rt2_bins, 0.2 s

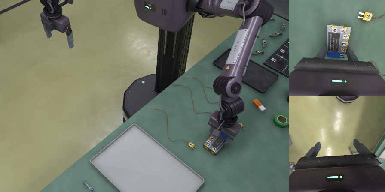R 540 -226 215, 0 0 -100, 0 100 0, 110. L 490 511 15, 0 0 -100, -16 -99 0, 60. Camera 1217 589 1059, -55 -33 -77, -53 85 2

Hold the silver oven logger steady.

0 128 134 128 123 123 139 42 128 129 138 128 128 128 165
